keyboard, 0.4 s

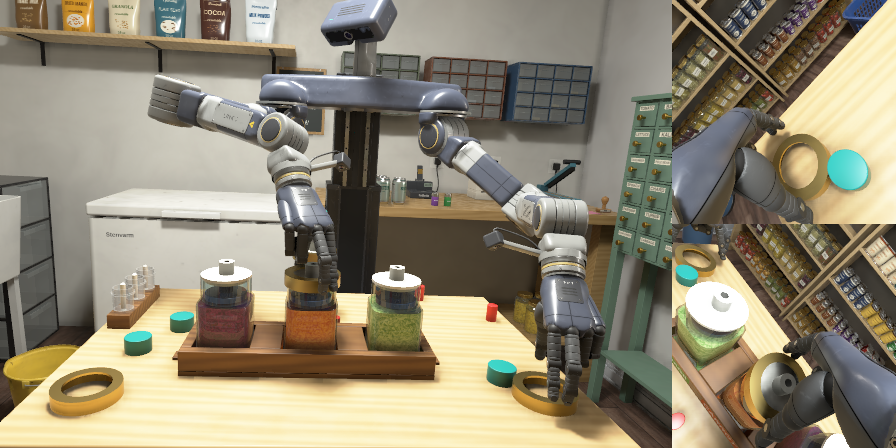R -26 219 697, 0 100 1, 43 1 -90, 96, tips 15 -12 123, 24 106 124, 6 106 126, -10 40 66, -22 39 60. L 326 324 609, 0 100 0, 20 0 98, 96, tips 15 12 123, 24 -106 124, 6 -106 125, -10 -40 66, -21 -40 59. Base. Camera 1187, 1 19 98, 100 -5 0

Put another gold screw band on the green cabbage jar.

R> d1 r1 q32 x1
